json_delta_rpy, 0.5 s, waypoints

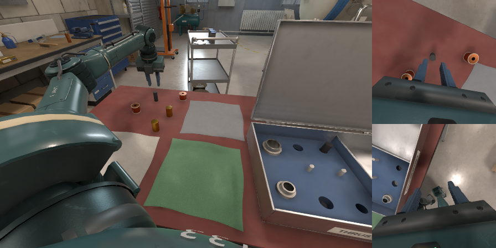R 358 -257 170, 17 -6 -98, -35 -94 -1, 68. L 480 627 103, 14 14 -98, 65 -76 -1, 31. Base. Head 43 40. Camera 91 58 415, 56 52 -64, 68 -73 0

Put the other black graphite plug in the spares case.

{"right": {"position": {"x": -0.1, "y": -0.1, "z": 0.1}}, "left": {"position": {"x": 3.6, "y": 8.0, "z": -61.2}, "rotation": {"roll": -0.1, "pitch": 0.0, "yaw": 0.0}}, "base": {"forward": -0.1, "left": 0.1, "turn_left": 0.0}, "head": {"pan": -0.1, "tilt": 0.0}}
